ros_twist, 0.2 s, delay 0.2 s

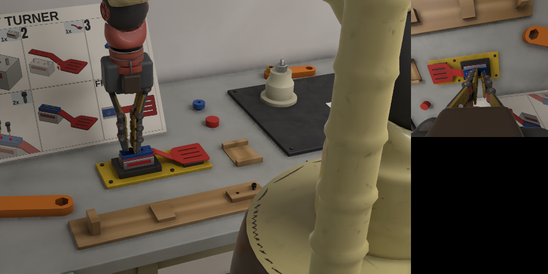R 673 -132 890, -1 0 -100, 45 89 -1, 8. Camera -262 595 1594, 61 -61 -51, -70 -72 3

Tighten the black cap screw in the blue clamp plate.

twist: {linear: {x: -0.011, y: -0.007, z: 0.000}, angular: {x: 0.00, y: 0.00, z: -2.19}}
gripper: {position: 0.000}
